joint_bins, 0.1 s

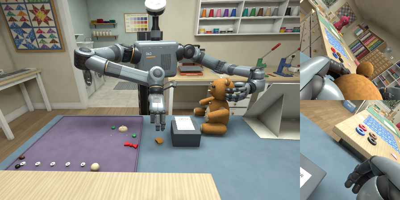R joints 74 66 -87 127 41 -78 104, 550 -123 100, 2 0 -100, 96 -27 2, 36, tips 17 21 123, 26 73 125, 6 73 124, -13 40 66. L joints 9 66 -4 98 152 -64 10, 502 227 215, -38 -92 -1, -92 38 2, 96, tips 16 20 119, 28 -93 126, 6 -98 126, -17 -92 122. Torso joints 622. Base. Camera 1067 -293 469, -88 22 -42, 24 97 -2

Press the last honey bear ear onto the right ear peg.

128 128 128 128 128 128 128 96 128 128 128 128 128 128 128 128 128 128 128 128 128 128 128 128 128 128 128 223 128 128 128 128 128 128 128 128 128 128 128 128 128 128 128 128
